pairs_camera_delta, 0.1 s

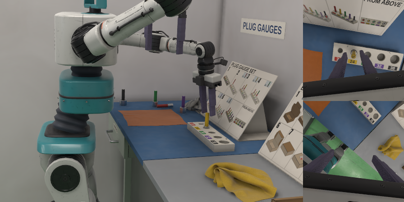R 41 -179 1430, -3 97 23, 75 18 -64, 128. L 236 43 1730, 9 95 31, 53 22 -82, 42. Base. Camera 1350, 3 -97 -23

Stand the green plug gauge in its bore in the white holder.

R: position x=+0 y=+0 z=+0 | L: position x=-6 y=-51 z=+6 rotation rx=-0.1 ry=-0.1 rz=+0.5 | base forward=+0 left=+0 turn_left=+0.0
